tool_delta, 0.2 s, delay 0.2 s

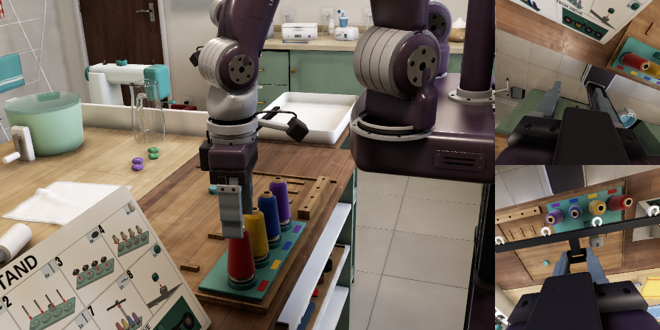R -39 350 1098, 2 100 0, -38 1 -93, 34. L -30 369 707, 0 100 1, 19 -1 98, 62. Base. Camera 650, -2 38 93, 100 4 0

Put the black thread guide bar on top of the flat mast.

R500500506500500498466 L500500500 B500500500
